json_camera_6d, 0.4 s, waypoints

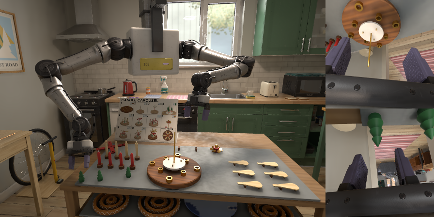R -353 241 793, 9 93 -36, 99 -5 13, 48. L 159 36 906, -14 99 6, 73 15 -66, 90. Base. Camera 1360, -1 -97 -23
{"right": {"position": [-0.353, 0.241, 0.793], "rotation": [-0.104, 0.374, 0.922, 0.990, -0.048, 0.132], "gripper": 0.048}, "left": {"position": [0.159, 0.036, 0.906], "rotation": [0.665, 0.052, 0.745, 0.733, 0.148, -0.664], "gripper": 0.090}, "base": [0.000, 0.000, 0.000]}

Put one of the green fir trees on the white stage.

{"right": {"position": [-0.351, 0.293, 0.807], "rotation": [-0.115, 0.368, 0.923, 0.989, -0.045, 0.141], "gripper": 0.048}, "left": {"position": [0.159, 0.036, 0.906], "rotation": [0.665, 0.051, 0.745, 0.733, 0.148, -0.664], "gripper": 0.090}, "base": [0.000, 0.000, 0.000]}
